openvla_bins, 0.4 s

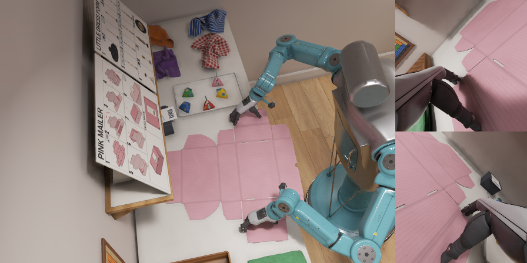R 224 -55 1762, 21 56 80, -97 25 8, 96, tips 15 -12 123, 21 106 124, 3 108 125. L 237 354 1466, 21 57 80, 97 -20 -11, 96, tips 15 12 123, 21 -106 124, 4 -108 125. Base. Camera 2213, -12 -58 -80

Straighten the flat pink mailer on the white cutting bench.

128 128 128 128 128 128 255 128 128 128 128 128 128 128 128 128 169 126 123 126 122 119 255 128 128 128 128 128 128 129 129 129 128 128 128
